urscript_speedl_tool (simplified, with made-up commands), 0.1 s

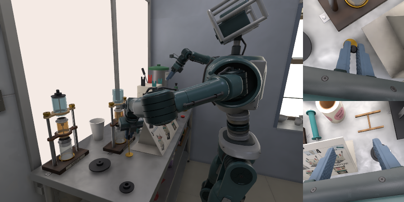R 131 147 1232, -54 82 20, 34 -1 94, 68. L -114 389 776, -19 90 39, 91 1 42, 12. Base. Camera 508, 0 26 97, 100 0 0

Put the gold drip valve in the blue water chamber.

right: speedl(in_tool([0.000, 0.000, 0.000, 0.00, 0.00, 0.00]), a=5)
right: rq_move(97)
left: speedl(in_tool([0.077, -0.002, -0.158, 0.00, 0.00, 0.00]), a=5)
left: rq_move(237)
set_base([0.000, 0.000, 0.00])
